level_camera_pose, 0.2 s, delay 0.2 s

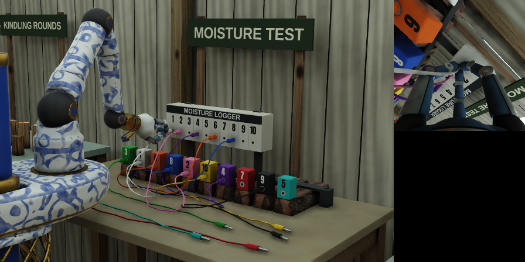R -122 387 2111, 60 31 74, 5 -93 36, 5, tips 0 -12 146, 9 4 146, -9 5 145. Base. Camera 1364, 0 18 98, 100 -1 0
R470597778560531574505407536005t500500500i500500500m500500500 B500500500

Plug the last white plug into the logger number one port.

R473596782560531574505407536000t500513493i484491490m515492491
